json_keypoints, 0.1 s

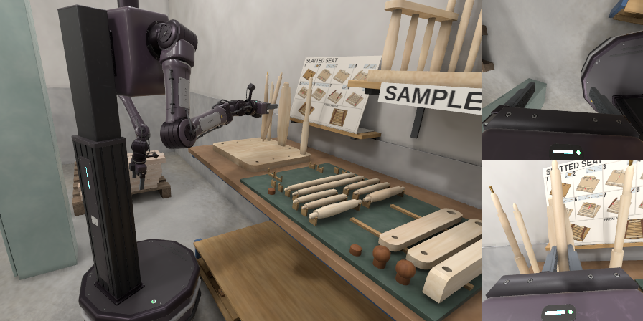R 541 -324 1004, 96 -28 -1, -28 -96 -4, 19. L 188 269 574, -1 23 -97, -29 -93 -22, 110. Base. Camera -566 -951 1162, 77 55 -32, 59 -80 3
{"right": {"points": [425.8, -290.5, 1005.8, 546.4, -305.1, 1005.2, 535.8, -342.1, 1003.5]}, "left": {"points": [188.6, 241.5, 691.2, 168.7, 208.3, 560.4, 206.6, 329.4, 588.4]}, "base": [0.0, 0.0, 0.000]}

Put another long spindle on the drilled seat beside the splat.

{"right": {"points": [462.5, -252.7, 985.9, 578.8, -279.8, 1001.1, 572.7, -298.8, 1000.7]}, "left": {"points": [188.5, 242.0, 691.0, 168.7, 208.6, 560.1, 206.7, 329.8, 588.1]}, "base": [0.0, 0.1, 0.000]}
